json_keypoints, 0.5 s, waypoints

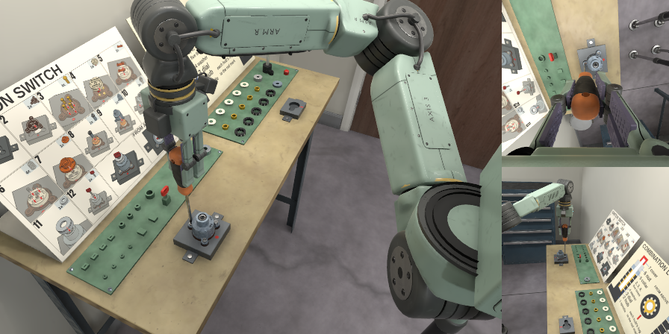R 640 -25 1013, 0 -1 -100, -98 18 0, 30. Base. Camera 359 332 1457, 28 -65 -71, -90 -43 4
{"arm": {"points": [640.1, -24.2, 1132.9, 664.7, -29.4, 1012.9, 615.1, -20.3, 1012.9]}, "base": [0.0, 0.0, 0.000]}

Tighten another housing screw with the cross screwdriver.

{"arm": {"points": [639.8, -24.2, 1138.0, 660.4, -25.8, 1018.0, 619.3, -24.0, 1018.0]}, "base": [0.0, 0.1, 0.000]}
